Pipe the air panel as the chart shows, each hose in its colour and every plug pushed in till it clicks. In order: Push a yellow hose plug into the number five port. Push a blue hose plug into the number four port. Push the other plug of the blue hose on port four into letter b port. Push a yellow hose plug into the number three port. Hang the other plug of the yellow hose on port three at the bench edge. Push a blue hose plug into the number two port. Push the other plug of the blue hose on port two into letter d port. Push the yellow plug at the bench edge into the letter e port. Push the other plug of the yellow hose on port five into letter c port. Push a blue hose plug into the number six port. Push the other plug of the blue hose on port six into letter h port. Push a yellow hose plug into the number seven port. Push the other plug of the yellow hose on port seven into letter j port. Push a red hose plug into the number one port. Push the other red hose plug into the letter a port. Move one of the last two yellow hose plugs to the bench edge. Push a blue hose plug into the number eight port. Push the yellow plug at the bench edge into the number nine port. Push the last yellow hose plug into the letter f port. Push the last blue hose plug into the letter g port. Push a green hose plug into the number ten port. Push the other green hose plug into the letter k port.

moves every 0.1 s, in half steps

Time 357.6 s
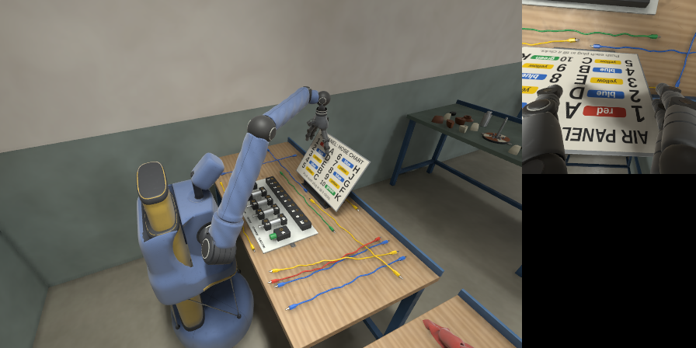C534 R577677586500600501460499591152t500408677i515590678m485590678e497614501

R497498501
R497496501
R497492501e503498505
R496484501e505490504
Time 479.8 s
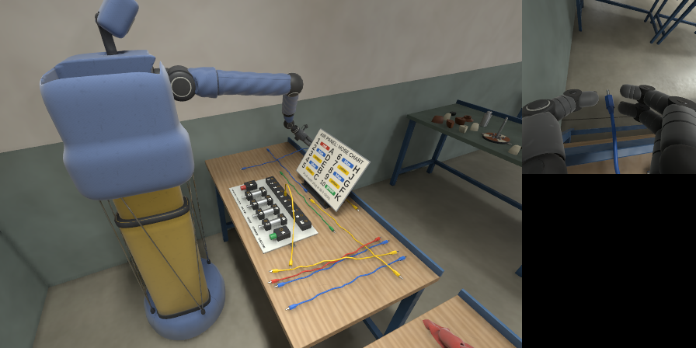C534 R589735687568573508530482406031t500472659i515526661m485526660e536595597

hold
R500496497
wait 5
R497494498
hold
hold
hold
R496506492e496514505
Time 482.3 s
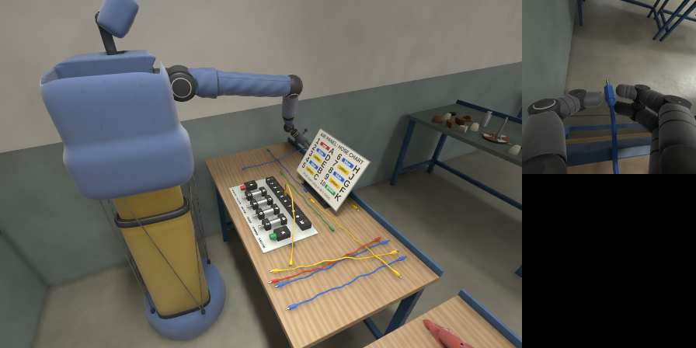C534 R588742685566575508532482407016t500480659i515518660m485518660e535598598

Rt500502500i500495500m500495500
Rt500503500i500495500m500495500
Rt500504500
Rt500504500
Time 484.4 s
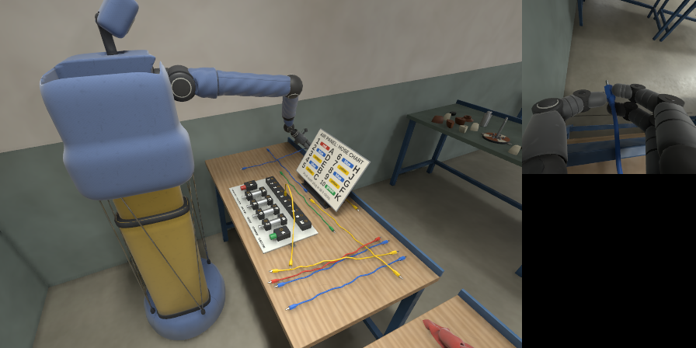C534 R588742685566575508532482407003t500485659i515513662m485508659e535598598

Rm500501501
R498494499i500495498
R501480498
R501460498499500502500
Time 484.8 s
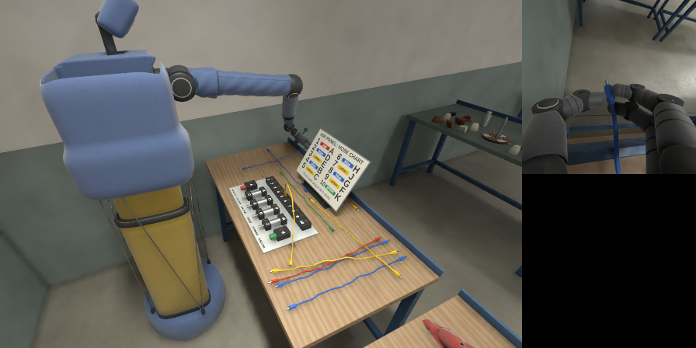C534 R588740685566575508532482407004t500485659i515513662m485509660e535597598

R501436498496498502500i500496498
R497416495492496504500
R486398489489496507500
R478386483488496509500
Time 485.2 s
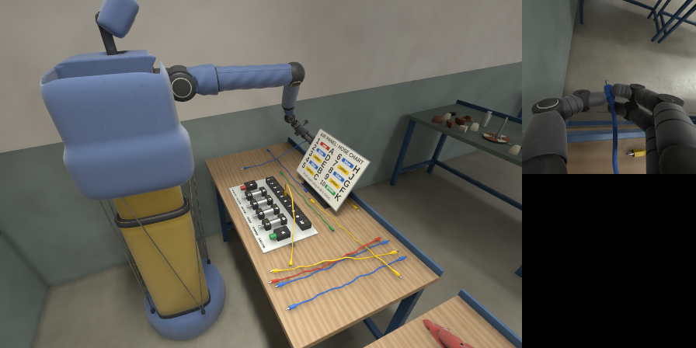C534 R587725684564577506535479409004t500485659i515513662m485509660e537582597

R467386474485494509500
R457392464483494509500
R448400456480494512500
R441406449480492512500
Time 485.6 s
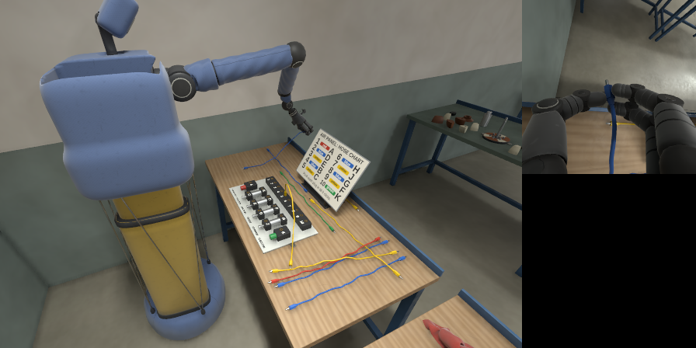C534 R577702676558581500542470414004t500485659i515513662m485509660e536559596

R439416439480492515500
R436424432480492515500
R437432425478492516500
R433442420476490517500
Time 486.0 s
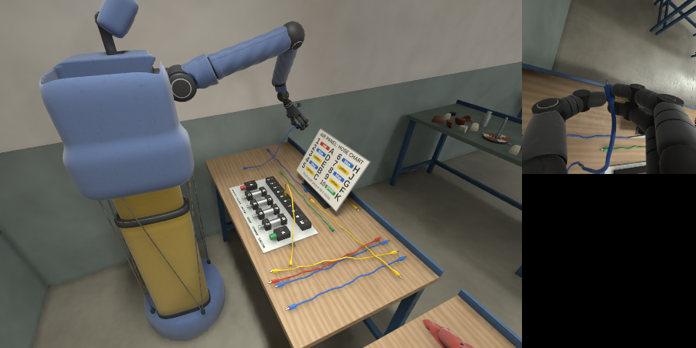C534 R564687662551586493551464422004t500485659i515513662m485509660e533538592

R434450415478490518500
R434456412478490518500
R436462409478490518500
R436470407478490518500e489454471
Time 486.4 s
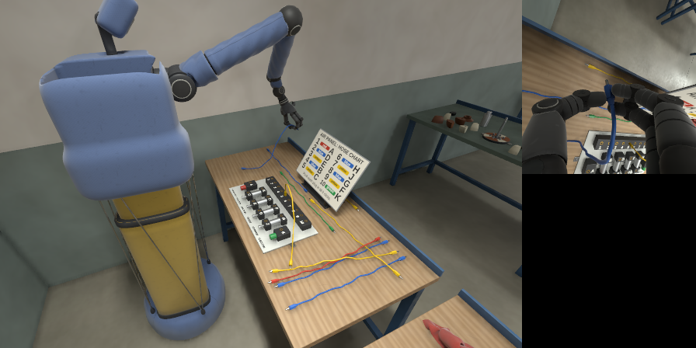C534 R551680644542590484561460432004t500485659i515513662m485509660e528522587

R436478404480488520500e492464471
R437484402478488521500
R441494400481488521500
R445506398481490521500
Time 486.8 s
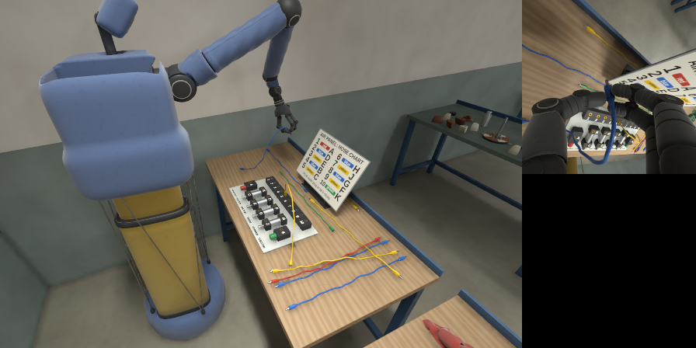C534 R538678624532592476572460444004t500485659i515513662m485509660e526513580

R452518396481490521500
R460526395481488521500
R469536394481488521500
R474542393484488520500
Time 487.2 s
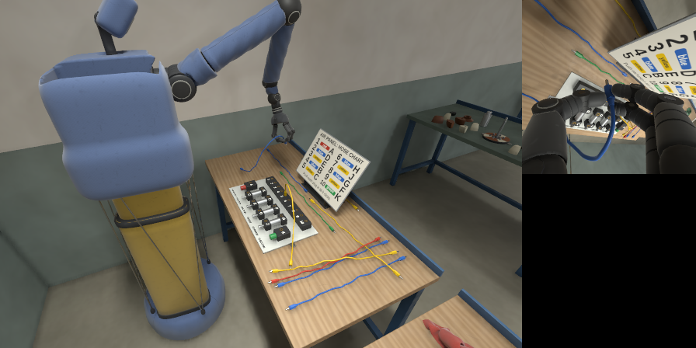C534 R530685603522592466582464456004t500485659i515513662m485509660e525511578

R480546396486490522500
R483546395487490520500
R488548396486490517500
R489552397488490519500e518542506
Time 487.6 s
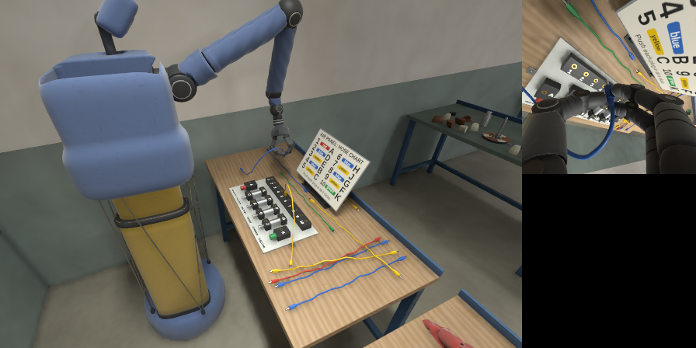C534 R528694584514591460589471464004t500485659i515513662m485509660e527514578

R491556399489492517500e521546506
R492560400490492515500e521552512
R493564403490492515500e522560517
R492570410492492514500
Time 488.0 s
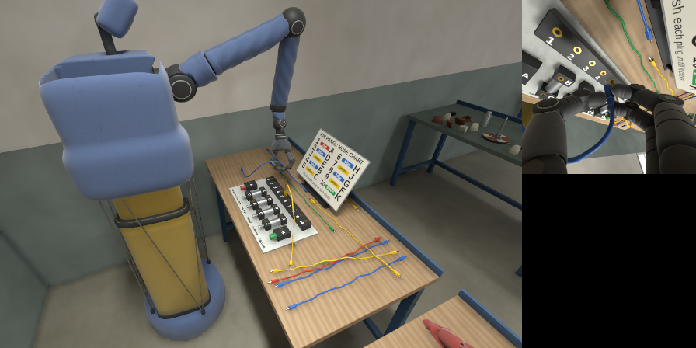C534 R526709561505588453594480473004t500485659i515513662m485509660e531524580

R494568427494494511500
R495560448497496508500
R496548469
R498536483499500502500
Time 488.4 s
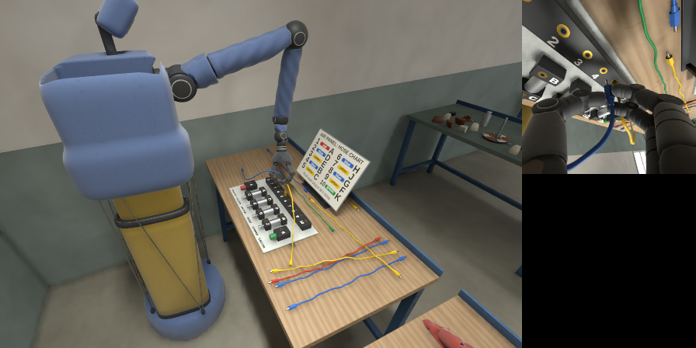C534 R525722551502587451596484475004t500485659i515513662m485509660e535536584

R498518493
hold
hold
hold
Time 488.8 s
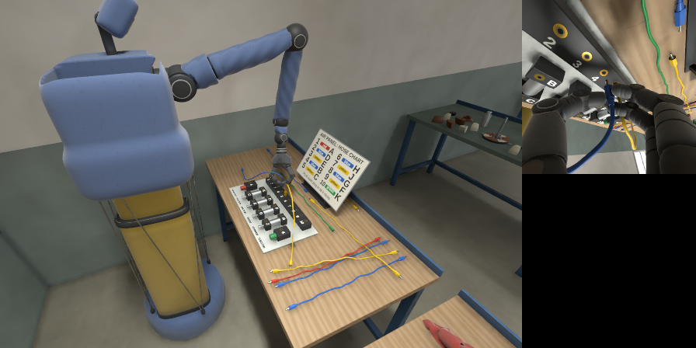C534 R525723551501587450596484475004t500485659i515513662m485509660e535539585

hold
hold
R500500500
hold
hold
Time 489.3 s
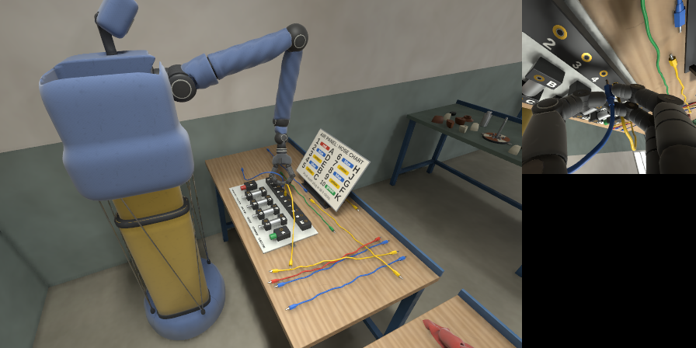C534 R526723551501587450596484475004t500485659i515513662m485509660e536539585

hold
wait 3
R492508504494500495500
R488518509488498493500
R491516508489498494500
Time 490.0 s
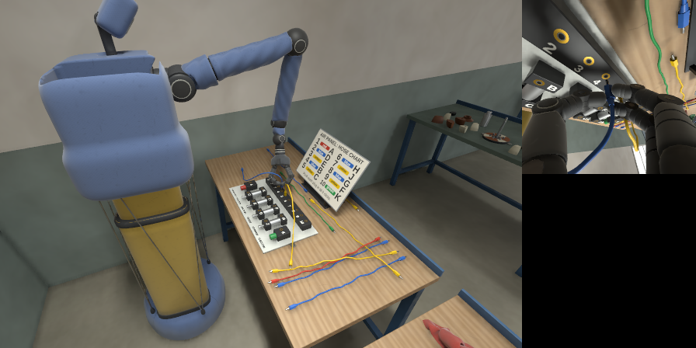C534 R524726552504584446595480477004t500485659i515513662m485509660e536544586

hold
hold
hold
R497496498
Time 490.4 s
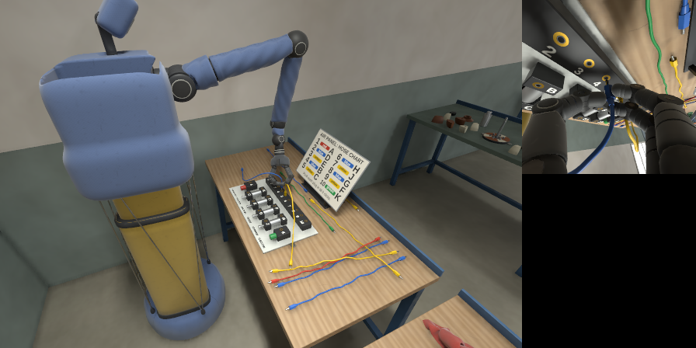C534 R524726552505584445595479477004t500485659i515513662m485509660e537546587

hold
hold
hold
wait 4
R498498496
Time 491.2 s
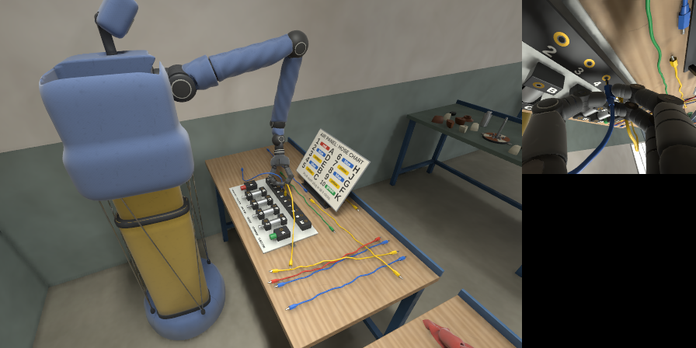C534 R524726552505584445595479477004t500485659i515513662m485509660e537546587

hold
hold
hold
R498502499499500502500
R498506499498500503500
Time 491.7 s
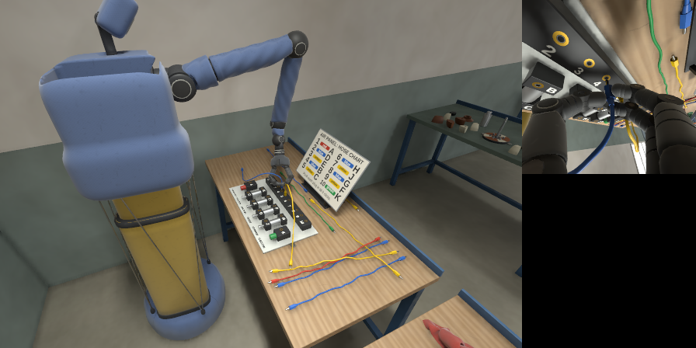C534 R524727552504583445595480477004t500485659i515513662m485509660e537547587

R498506499498500503500
R498506496
R498504493
R498504493
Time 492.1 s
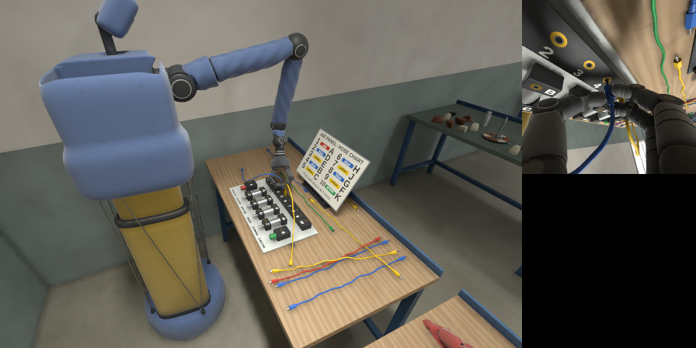C534 R524728552503583444595481477004t500485659i515513662m485509660e537549587

R498504496
R498504499
hold
hold
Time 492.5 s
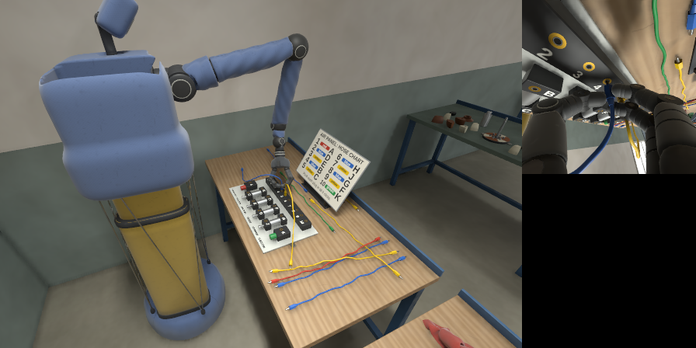C534 R524729552503583444595481477004t500485659i515513662m485509660e537550588

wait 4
Rt500504498i500494497m500498499
Rt500507496i500491495m500495498
Rt500511493i500488493m500492496
Rt500512493i500487493
Rm500494496
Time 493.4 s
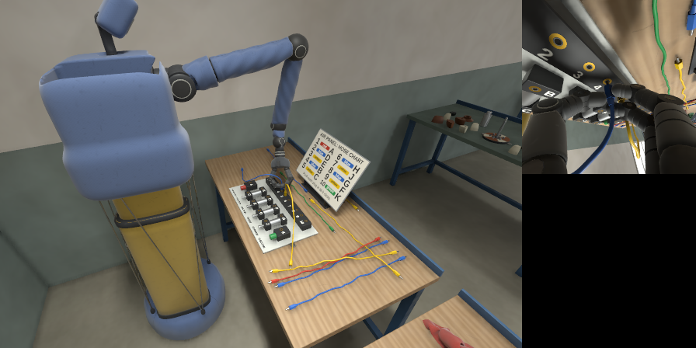C534 R524729552503583444595481477002t500485659i515513662m485505659e537550588

R498498496t500512493
R498500496m500495497
R498504496
R498508496
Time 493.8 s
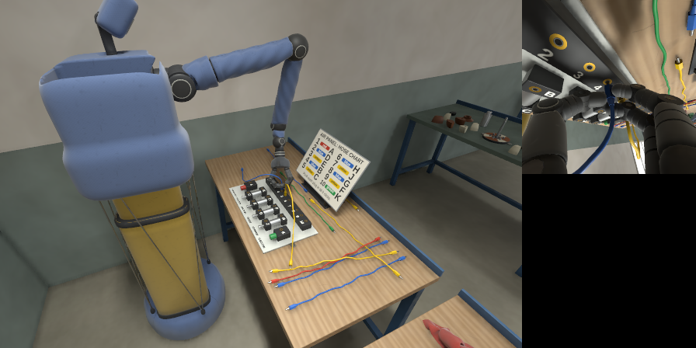C534 R524729552503583444595481477001t500485659i515513662m485504658e537550588

R498510496
R500510497
hold
hold
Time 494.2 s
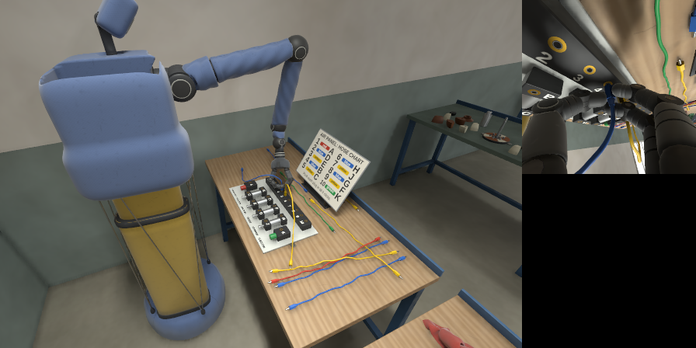C534 R524731552503583444595481477001t500486659i515514662m485504658e537551588

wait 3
R497500498t500510494i500487493m500498498
R496498499t500504496i500494495m500505500
Rt500497499i500502497m500512502
R497496498t500494501i500505498m500514503
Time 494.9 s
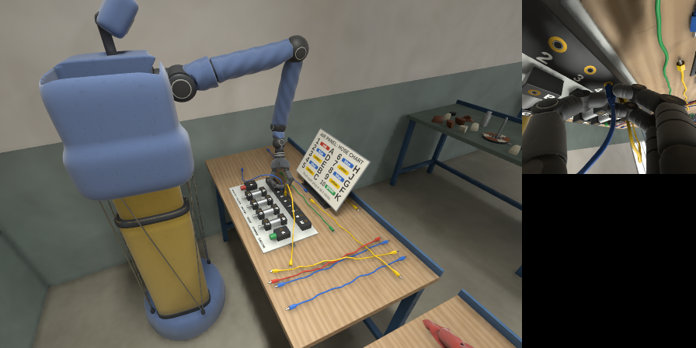C534 R524731552503583444595481477003t500486658i515515661m485508658e538551588

R499490494504500498500t500493501i500505498m500513502
R500486490508498496500t500496501i500504500m500506501
R501484488511498493500t500499500i500501500m500502500
R500484490511498493500
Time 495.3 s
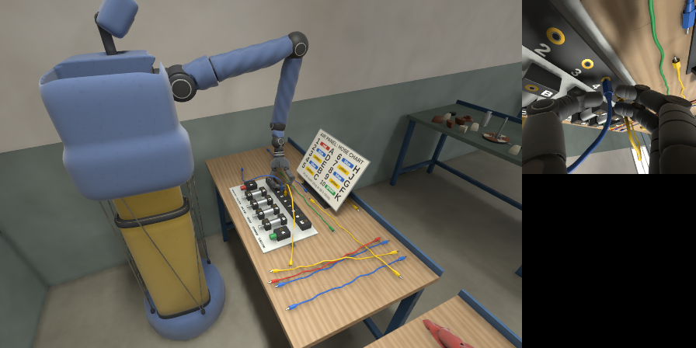C534 R524729550507586449595479477017t500479659i515519660m485519660e537547587

R498488493
hold
hold
hold
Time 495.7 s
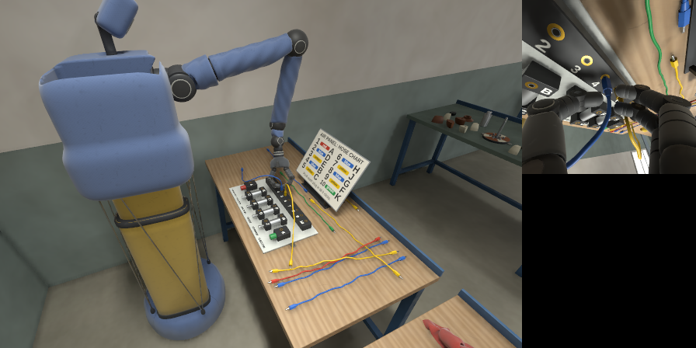C534 R524728550508586450595478477017t500480659i515519660m485519660e536545587

Rt500506500i500495500m500495500
hold
Rt500505500i500495500m500495500
R500498497t500499500i500495500m500495500
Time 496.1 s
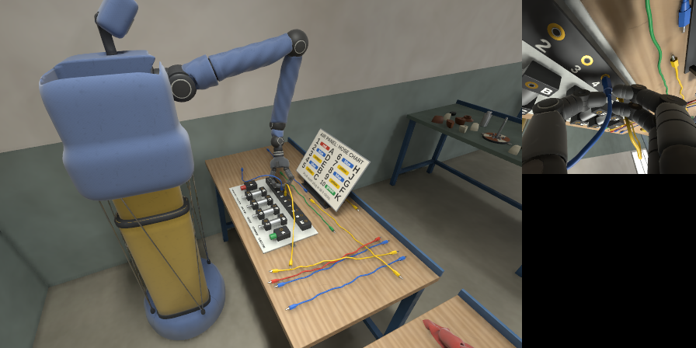C534 R524728550508586450595478477006t500485659i515514660m485514660e536545587

Ri500495500m500495500
Ri500500501m500495500
Ri500501500m500495500
Rt500508496i500494497m500495497
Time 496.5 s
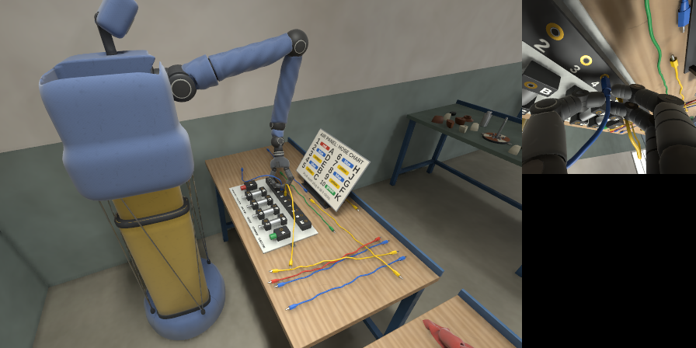C534 R525728550508586450595478477005t500483659i515512660m485509660e536545587

Rt500517490i500486492m500489492
Rt500517490i500485492m500489493
Rt500511493i500488494m500494497
Rt500511494i500486494m500495499
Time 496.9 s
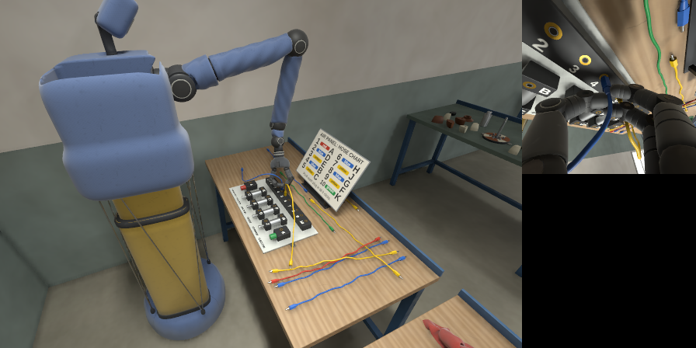C534 R525728550508586450595478477000t500490656i515510659m485502656e536545587

Rt500513492i500484492m500494497
Rt500515490i500482491m500491495
Rt500517488i500480489m500490494
Ri500479489m500490494
